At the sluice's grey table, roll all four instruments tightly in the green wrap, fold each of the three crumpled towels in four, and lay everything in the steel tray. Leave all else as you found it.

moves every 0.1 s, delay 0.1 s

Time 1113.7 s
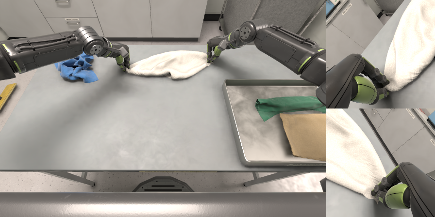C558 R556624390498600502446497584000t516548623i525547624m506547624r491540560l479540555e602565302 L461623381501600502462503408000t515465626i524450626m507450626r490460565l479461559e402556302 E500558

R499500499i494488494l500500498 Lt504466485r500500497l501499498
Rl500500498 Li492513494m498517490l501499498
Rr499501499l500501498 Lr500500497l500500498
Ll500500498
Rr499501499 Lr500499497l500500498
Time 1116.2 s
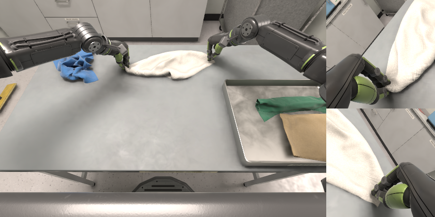C558 R555620390498600502446498584000t516548623i525547625m506547624r490543556l478542551e602563301 L461620380501600502462502408000t515465626i527451625m506450627r490457556l478459551e401555301 E500558

R500487498 L500487499
R500487499t499495502i499503501m500503501r500499502l500499502 L500488499
R500488499r500498505l501498505 L500488499
R500492499t499502499i498499499m500500499r500498506l501498505 L500492499
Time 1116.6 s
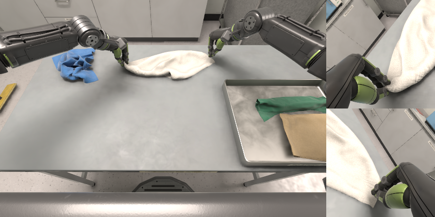C558 R555615390498600502446497584000t516548623i525549625m506548625r490542557l478541552e603561301 L461615380501600502462502408000t515465626i527451625m506450627r490457556l478459551e400552301 E500558

Rt500502498i499498499m499499499r500500501l500500501
Rt500499499i499499500m499500500
Rt500497500i500499500r500500499l500501499
Rt500498500i500499500m499501501l501500501
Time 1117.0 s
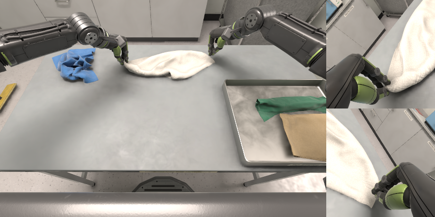C558 R555614390498600502446498584000t515548622i525550626m505549625r490542559l478540554e603560301 L461614380501600502462502408000t515465626i527451625m506450627r490457556l478459551e400552301 E500558

Rt500492501i501506501m500507502r500500502
R499499499500499500500t500478502i502518502m499518502r500499504l501499504
R499500500500498500500t500468501i502526502m499529502r500499505l500499504
R498500501500497500500t500474500i500524499m500524500r500499505l500499504
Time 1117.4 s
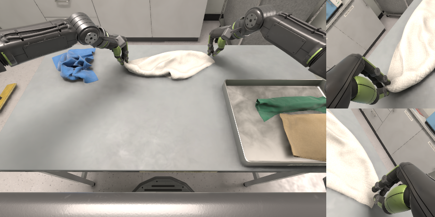C558 R555614390498600502445498584011t515534624i526559628m504561627r490541563l479540557e603561301 L461614380501600502462502408000t515465626i527451625m506450627r490457556l478459551e400552301 E500558

R497500502500497500500i500517499m501514499r500500502
R497501502500497500500t500495500i498507498r500500501
R498501502500496499500i498502499m501501499
R499501502500496499500i498499499m501500500
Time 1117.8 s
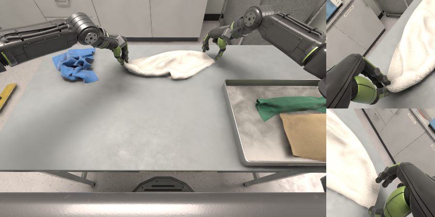C558 R554615391499600501441498581050t515514623i525580626m505580626r490540566l479539560e601561303 L461614380501600502462502408000t515465626i527451625m506450627r490457556l478459551e400552301 E500558

R498500502500496500500m501499500
R498500502500496500500t500501501m501499500
R498500502500496500500i500499500
R497501502500496500500
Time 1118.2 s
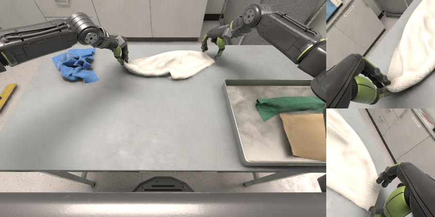C558 R554616393499600501436498577049t515515624i524579626m506579626r490540566l479539560e598562304 L461614380501600502462502408000t515465626i527451625m506450627r490457556l478459551e400552301 E500558

R498501502500496499500
R499501502500496499500
R498500501500497500500
R498500501500497500500
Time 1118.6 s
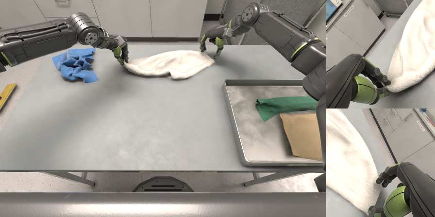C558 R553617394499600501432499573048t515515625i524578626m506579626r490540566l479539560e595563306 L461614380501600502462502408000t515465626i527451625m506450627r490457556l478459551e400552301 E500558

hold
R499500500500499500500
hold
hold
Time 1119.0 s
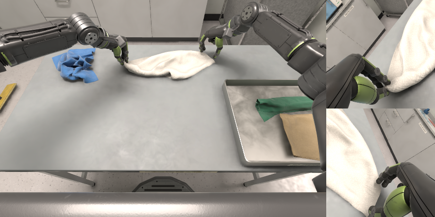C558 R552617395499600501430499571048t515515625i524578626m506579626r490540566l479539560e593563307 L461614380501600502462502408000t515465626i527451625m506450627r490457556l478459551e400552301 E500558

hold
hold
hold
R501498498
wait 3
R500500499
R500503499
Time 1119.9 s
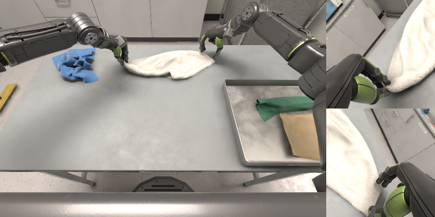C558 R553617395499600501430499571048t515515625i524578626m506579626r490540566l479539560e593563307 L461614380501600502462502408000t515465626i527451625m506450627r490457556l478459551e400552301 E500558

R499506498
R500508498
R500508499
R500507499
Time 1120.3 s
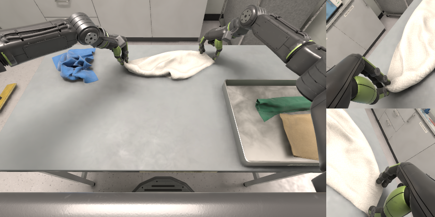C558 R553620395499600501430499571048t515515625i524578626m506579626r490540566l479539560e592565307 L461614380501600502462502408000t515465626i527451625m506450627r490457556l478459551e400552301 E500558

R500504499
R500502498
R499502498
R500503499
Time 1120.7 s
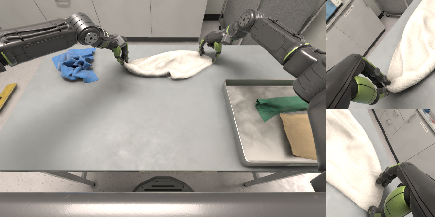C558 R553622395499600501430499571048t515515625i524578626m506579626r490540566l479539560e592566307 L461614380501600502462502408000t515465626i527451625m506450627r490457556l478459551e400552301 E500558

R500503499
R500502499
hold
hold
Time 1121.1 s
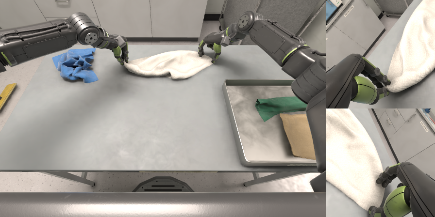C558 R553624395499600501430499571048t515515625i524578626m507579626r490540566l479539560e591567307 L461614380501600502462502408000t515465626i527451625m506450627r490457556l478459551e400552301 E500558

Rt500505500i500494500m500494500
hold
Ri500494500m500494500
Rt500505500i500494500m500494500
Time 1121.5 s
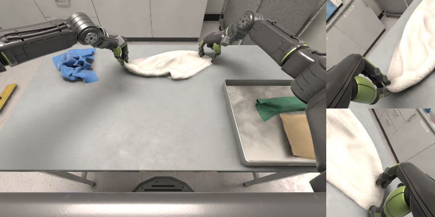C558 R553624395499600500430499571042t515517625i524574626m506574626r490540566l479539560e591567307 L461614380501600502462502408000t515465626i527451625m506450627r490457556l478459551e400552301 E500558

Rt500505500i500494500m500494500
Rt500505500i500494500m500494500
Rt500506500i500494500m500494500
Rt500506500i500494500m500494500
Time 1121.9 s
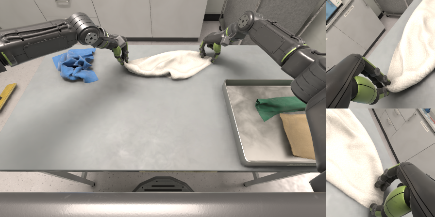C558 R553624395500600500430499571033t515520625i524568626m506568626r490540566l479539560e591567307 L461614380501600502462502408000t515465626i527451625m506450627r490457556l478459551e400552301 E500558

Rt500506500i500494500m500494500
Rt500506500i500494500m500494500
Rt501507500i500494500m500494500
Rt501507500i500493500m500494500
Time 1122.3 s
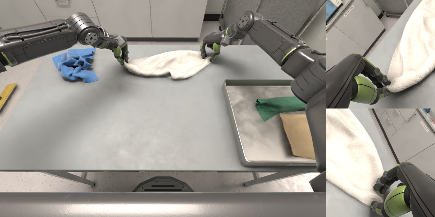C558 R553624395500600500430499571019t514526625i524560626m506560626r490540566l479539560e591567307 L461614380501600502462502408000t515465626i527451625m506450627r490457556l478459551e400552301 E500558

Rt501507499i500493499m500494499
Rt500507499i499493499m500494499
Rt500507499i499494499m500494499
Rt500502499i499495499m500494499
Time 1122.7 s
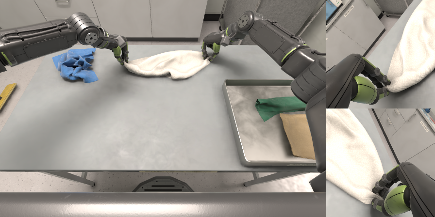C558 R553624395499600501430499571007t515531625i524552626m507555626r490540566l479539560e591567307 L461614380501600502462502408000t515465626i527451625m506450627r490457556l478459551e400552301 E500558

Ri500496499m499493499
Rt501510498i499497499m499495498
Rt502521494i498493497m499492495r500500497l500500498
Rt503531488i496489495m499488492l501500497
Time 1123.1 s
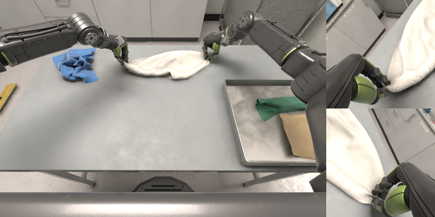C558 R553624395499600501430499571003t515531625i524548625m506550626r490540566l479539560e591567307 L461614380501600502462502408000t515465626i527451625m506450627r490457556l478459551e400552301 E500558

Rt503531487i496487494m498487492r500500497
R500501498r500500497l501501497
Rt503528488m501490494r500500497
Ri500484493m498489494r500500497l500500498
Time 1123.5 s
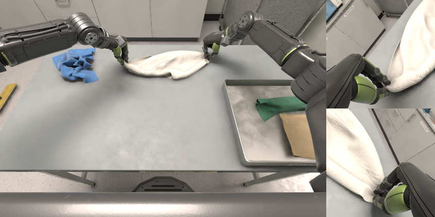C558 R553624395499600501430499571000t515537624i518550625m506548624r490540562l479539556e591567307 L461614380501600502462502408000t515465626i527451625m506450627r490457556l478459551e400552301 E500558

Rt503528487r500500497l500500498
Rl500500498
Rt501529487m497488493r500501497l500501498
Rl500501498
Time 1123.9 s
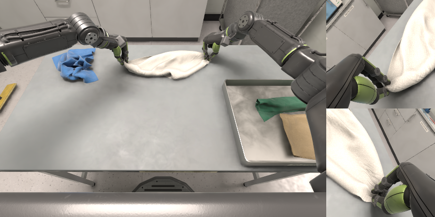C558 R553624395499600501430499571000t517537624i526547625m508548624r491540559l479540553e591567307 L461614380501600502462502408000t515465626i527451625m506450627r490457556l478459551e400552301 E500558

Ri493487494
Rm498488493r499501499l500501499
hold
Rt502529487r499501499l500501499
Rr500502499
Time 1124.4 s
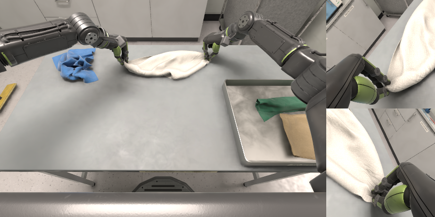C558 R553624395499600501430499571000t517537624i525547625m506547624r490542556l478542551e591567307 L461614380501600502462502408000t515465626i527451625m506450627r490457556l478459551e400552301 E500558

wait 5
R501496499
R501491499e500493502
R500488499
R500487498
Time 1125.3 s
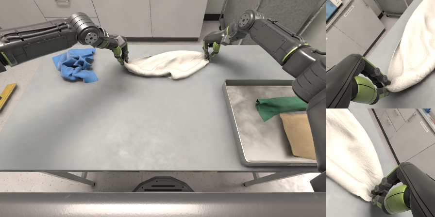C558 R553622395499600500430499571000t517537624i525547625m506547624r490543556l478542551e592566307 L461614380501600502462502408000t515465626i527451625m506450627r490457556l478459551e400552301 E500558

R500486498
R500486498
R500487498
R500488499
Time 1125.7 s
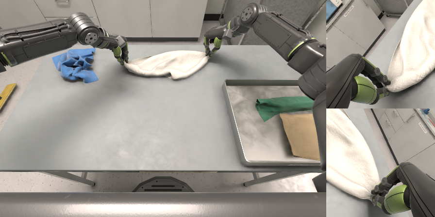C558 R553617395499600501430499571000t517537624i525547625m506547624r490543556l478542551e593563307 L461614380501600502462502408000t515465626i527451625m506450627r490457556l478459551e400552301 E500558

R500492499
hold
hold
R499495497 L499495498500499500500e500495500
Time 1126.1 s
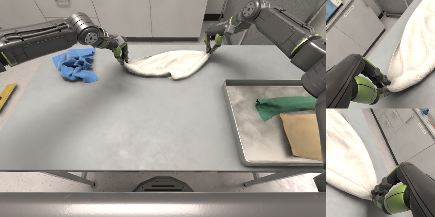C558 R553614395499600501430499571000t517537624i525547625m506547624r490543556l478542551e593562307 L461614380501600502462502408000t515465626i527451625m506450627r490457556l478459551e400552301 E500558

R499490494500501500500 L498490496
R499482491500503500500 L497482493500499500500
R498476487500504500500 L496476491500499501500
R497469483500505500500 L495470489500498501500
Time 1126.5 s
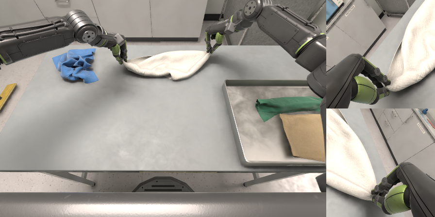C558 R552611393500600500431499573000t517537624i525547625m506547624r490543556l478542551e596560305 L460610379501600502463502407000t515465626i527451625m506450627r490457556l478459551e399549300 E500558

R497467481499505500500 L494467488499497500500
R497464481499505500500e514479492 L494466487
R496464481500506500500 L493465487499498501500e493484492
R496464479500506500500 L492465486499498501500e494482492
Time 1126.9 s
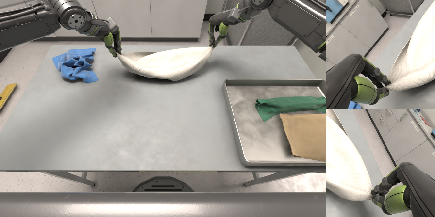C558 R551597386500600500437500578000t517537624i525547625m506547624r490543556l478542551e604552302 L457597374501600501466502406000t515465626i527451625m506450627r490457556l478459551e395544296 E500558

R495465477500506500500 L492465484499497500500e493482490
R494467474499506500500 L492468480499497500500
R493467472499506500500 L491468478499497500500
R492467469500506501500 L490468476500497500500
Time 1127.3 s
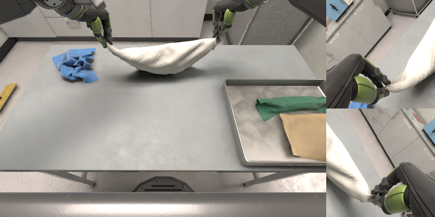C558 R549582376500600500445500583000t517537624i525547625m506547624r490543556l478542551e610544297 L454582367500600500470500405000t515465626i527451625m506450627r490457556l478459551e391536291 E500558

R492468468500506501500 L490468474500497500500
R492468467499507500500 L490468473499497501500
R492469467499507500500 L490469474499497500500
R492469467499506500500 L490470474500497500500
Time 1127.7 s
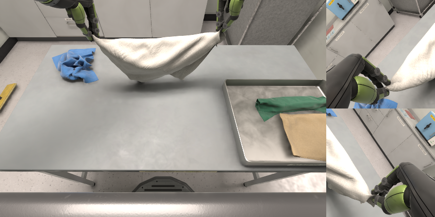C558 R546568363500600500454499589000t517537624i525547625m506546624r490543556l478542551e614538292 L450568357500600500474500403000t515465626i527451625m506450627r490457556l478459551e386532284 E500558

R492471466499506500500 L490471473500497500500
R492474465500506500500 L490474472
R493478465500506500500e502484492 L491477471500498500500e492493482
R494481464499507500500 L492481469499497501500
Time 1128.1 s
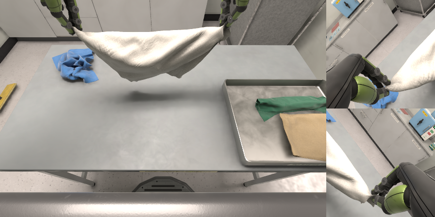C558 R542556349500600501462499593000t517537624i525547625m506546624r490543556l478542551e615532289 L445556345500600501478501402000t515465626i527451625m506450627r490457556l478459551e382530277 E500558

R494484463499507500500 L492484468499497501500
R494486463499506500500 L492486468500498500500
R494487464499505500500 L492486469500498500500
R495488467500505500500 L493488472499498500500
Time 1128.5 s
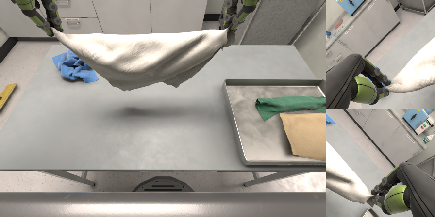C558 R540549333500600500472500596000t517537624i525547625m506546624r490543556l478542551e616526286 L442549332500600501482501402000t515465626i527451625m506450627r490457556l478459551e378529269 E500558

R496490472500505500500 L495490476499498500500
R497493480499503500500 L497492482500498500500
R498495487499502500500 L498495489
L499497495
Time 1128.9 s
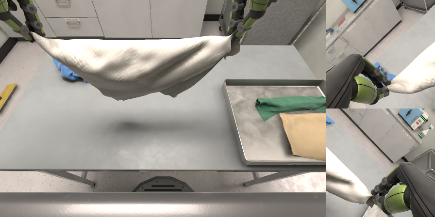C558 R538545322500600501479499598000t517537624i525547625m506546624r490543556l478542551e616521285 L439545322500600500485500401000t515465626i527451625m506450627r490457556l478459551e376529264 E500558

R500499498
hold
hold
hold
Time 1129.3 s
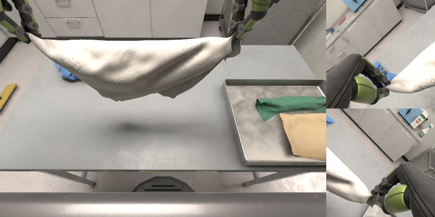C558 R538545320500600500480500598000t517537624i525547625m506546624r490543556l478542551e615521284 L439544321500600500486500401000t515465626i527451625m506450627r490457556l478459551e375530263 E500558

hold
L501499499
hold
hold
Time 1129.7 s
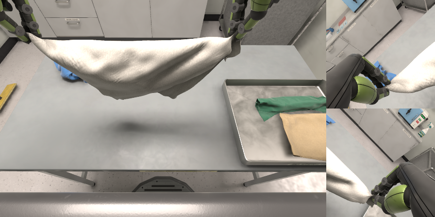C558 R538544320500600500480500598000t517537624i525547625m506546624r490543556l478542551e615521284 L439545321500600500486500401000t515465626i527451625m506450627r490457556l478459551e375529263 E500558

L501499499
R501499499
R503501497 L503501497
R505504495e506500493 L505504495
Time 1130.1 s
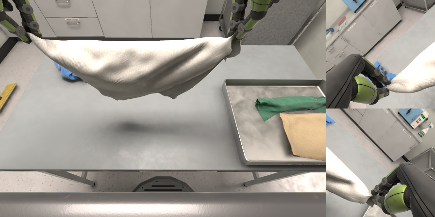C558 R538545320500600500480500598000t517537624i525547625m506546624r490543556l478542551e615521284 L439545321500600500486500401000t515465626i527451625m506450627r490457556l478459551e375529263 E500558

R509509491 L509509492
R512514488 L512514490
R513519490 L513518491
R513521494 L512520496
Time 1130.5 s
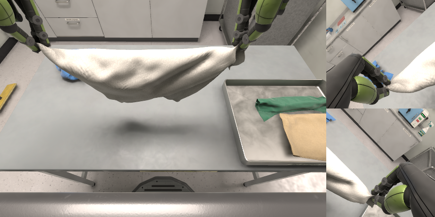C558 R541549317500600500480500598000t517537624i525547625m506546624r490543556l478542551e619523280 L442549318500600500486500401000t515465626i527451625m506450627r490457556l478459551e375530263 E500558

R510523502 L509523503e501502503
R506524511 L506524511
R503524518 L503524518
R501523522 L501524522
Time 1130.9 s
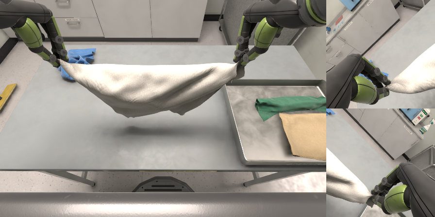C558 R545559318500600500480500598000t517537624i525547625m506546624r490543556l478542551e623530278 L446559320500600500486500401000t515465626i527451625m506450627r490457556l478459551e375531265 E500558

R500521525 L500521524
R500520526 L500520525
R501520526 L500519526
R501520526 L500519526
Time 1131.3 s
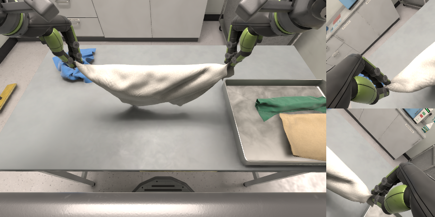C558 R545569329500600499479501598000t517537624i525547625m506546624r490543556l478542551e623535281 L447569330500600500486500401000t515465626i527451625m506450627r490457556l478459551e377534270 E500558

R501520525 L500519526
R500520525e495506509 L500521525e506503512
R500521524 L500521524e506502512
R501522523 L500522523
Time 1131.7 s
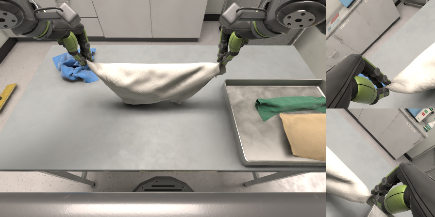C558 R545579340500600499479501598000t517537624i525547625m506546624r490543556l478542551e621539285 L447579342500600500485500401000t515465626i527451625m506450627r490457556l478459551e379536275 E500558

R501523523 L501523523
R501523523 L501523523
R500523523 L500523523
R500523523 L500523522
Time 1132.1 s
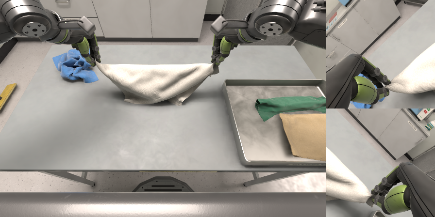C558 R545588350500600499479501598000t517537624i525547625m506546624r490543556l478542551e618544289 L447588351500600500485500401000t515465626i527451625m506450627r490457556l478459551e382539281 E500558

R500524523 L500523522
R501523522501501499500 L501523522
R501523522 L500524522
R501523522501500500500 L500524522e512508515
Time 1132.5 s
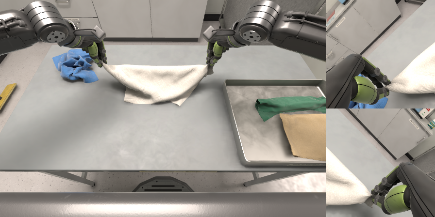C558 R545600361500600499480501598000t517537624i525547625m506546624r490543556l478542551e614549293 L447600363500600500485500401000t515465626i527451625m506450627r490457556l478459551e386543287 E500558

R500523522 L500522522e513507515
R500521522e486508512 L501521522e515508516
R501519520 L500519520
R501514518 L500514518
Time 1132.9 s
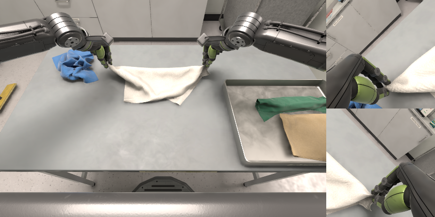C558 R545610371500600499479501598000t517537624i525547625m506546624r490543556l478542551e609553297 L447610373499600500485499401000t515465626i527451625m506450627r490457556l478459551e392547294 E500558

R500511512 L500510512
R500505507 L501506507
R500501503
L500499500
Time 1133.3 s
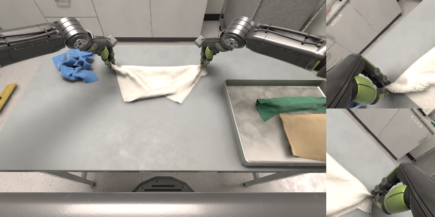C558 R545616377500600500479500598000t517537624i525547625m506546624r490543556l478542551e606555300 L447616379500600500485500401000t515465626i527451625m506450627r490457556l478459551e395550297 E500558

hold
hold
R500500500
R500502501
R499504503
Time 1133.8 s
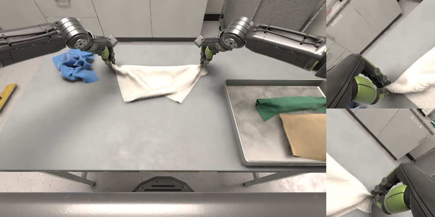C558 R545616378500600500480500598000t517537624i525547625m506546624r490543556l478542551e605556300 L447616379500600500485500401000t515465626i527451625m506450627r490457556l478459551e396550297 E500558

R499505505
R498506506
R498505506
R499503504
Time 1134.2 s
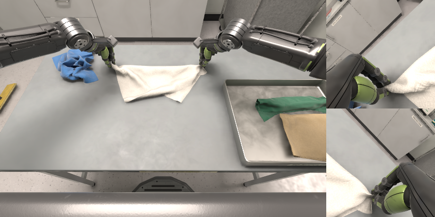C558 R545618380500600500480500598000t517537624i525547625m506546624r490543556l478542551e603557302 L447616379500600500485500401000t515465626i527451625m506450627r490457556l478459551e396550297 E500558

R500502502
hold
hold
hold
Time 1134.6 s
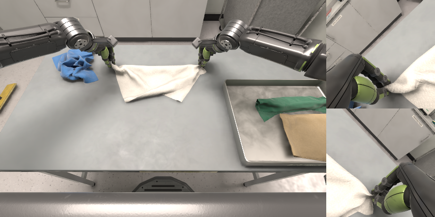C558 R544620382500600500479500598000t517537624i525547625m506546624r490543556l478542551e602558302 L447616379500600500485500401000t515465626i527451625m506450627r490457556l478459551e396550297 E500558

R500499500t501525490i495490496m499492495r500500501l500500501
Rt499508496i499504500m500507499r500499502l500500503
R500499499t498489500i501519502m501519501r500498505l501498506
Rt499481500i501523501m501525502r500497508l501497507
Rt499477501i501523499m502524501r500498507
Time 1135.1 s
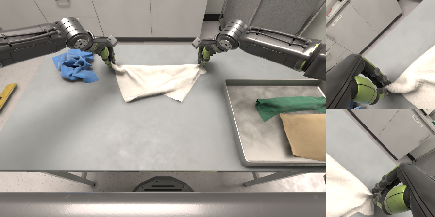C558 R544620382500600500479500598000t516539623i524553626m505553624r490542558l478541554e602558302 L447616379500600500486500401000t515465626i527451625m506450627r490457556l478459551e396550297 E500558

Rt500487501i498513499m501514501
Rt500496500m501506500r500500502l500500502
Ri499501500
Rr500500501
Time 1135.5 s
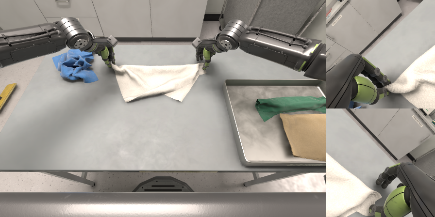C558 R544620382500600500480500598043t515518624i523575625m506576625r490540565l478539559e602558302 L447616379500600500485500401000t515465626i527451625m506450627r490457556l478459551e396550297 E500558

hold
R500498499
R500497499
R501495499
R501494499
R501491499
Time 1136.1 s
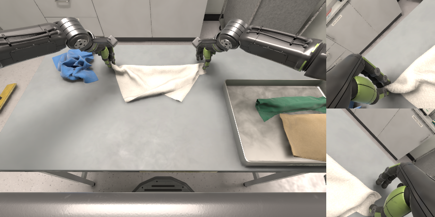C558 R545619382500600500479500598042t515518624i524575625m506576625r490540566l478539560e602558302 L447616379500600500485500401000t515465626i527451625m506450627r490457556l478459551e396550297 E500558

R502487498
R503483498
R503479499
R504477499e502486500
